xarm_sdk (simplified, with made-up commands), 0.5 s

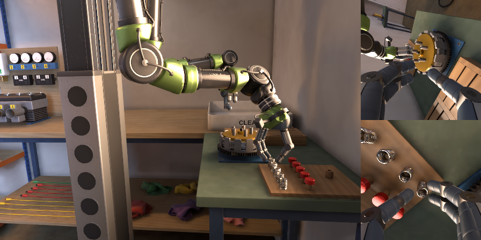R 467 -102 893, 0 0 -100, -78 63 0, 21, tips 0 -20 145, 12 18 147, -12 19 147. L 361 174 1015, 9 -87 -48, -20 46 -87, 20, tips 0 19 146, 12 -18 146, -12 -18 147. Base. Camera 296 -873 1167, -13 97 -20, 99 12 -3
right.set_servo_cartesian([467.4, -102.2, 893.4, -179.9, -0.2, -129.0])
right.set_gripper_position(141)
right.move_thumb(0.0, -19.5, 145.3)
right.move_index(11.5, 18.2, 146.7)
right.move_middle(-11.5, 18.7, 146.8)
left.set_servo_cartesian([360.9, 174.1, 1015.4, -119.0, -7.8, -169.8])
left.set_gripper_position(136)
left.move_thumb(0.0, 19.3, 145.7)
left.move_index(11.5, -17.6, 146.2)
left.move_middle(-11.5, -18.1, 146.6)
base.move(0.0, 0.0, 0.0)

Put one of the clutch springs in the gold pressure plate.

right.set_servo_cartesian([467.2, -101.9, 889.2, -179.8, -0.1, -129.1])
right.set_gripper_position(0)
right.move_thumb(0.0, -16.2, 145.4)
right.move_index(11.5, 8.1, 146.9)
right.move_middle(-11.5, 11.6, 146.9)
left.set_servo_cartesian([360.8, 174.1, 1015.5, -119.0, -7.7, -169.8])
left.set_gripper_position(138)
left.move_thumb(0.0, 19.6, 145.8)
left.move_index(11.5, -17.2, 146.1)
left.move_middle(-11.5, -18.5, 146.7)
base.move(0.1, 0.0, 0.0)
